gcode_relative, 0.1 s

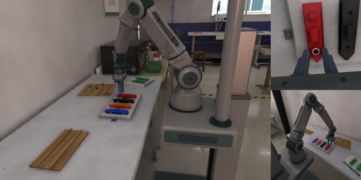R 437 -173 49, 0 -1 -100, 3 100 -1, 26. Base. Camera 127 945 499, 18 -92 -36, -98 -18 -3

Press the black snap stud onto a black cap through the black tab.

G91 G1 X12.1 Y-7.6 Z9.2 A0.0 B0.0 C0.0 S20.6
